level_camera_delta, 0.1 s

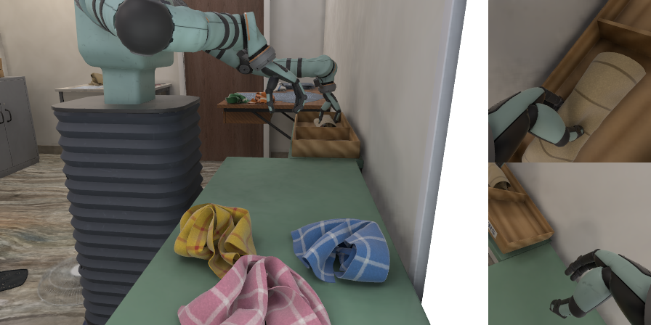R 94 136 893, 0 100 0, 100 0 5, 43, tips 12 11 104, 18 67 105, 3 67 105. L 295 264 1368, -44 89 10, -87 -45 20, 14, tips 14 -28 104, 17 -55 105, 4 -53 106. Base. Camera 297, 0 29 96, 100 1 0

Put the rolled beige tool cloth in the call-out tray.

R500500500500500500501t500500500i500500500m500499500 L499503501499500497487t500480492i500510497m500509497 B500500500
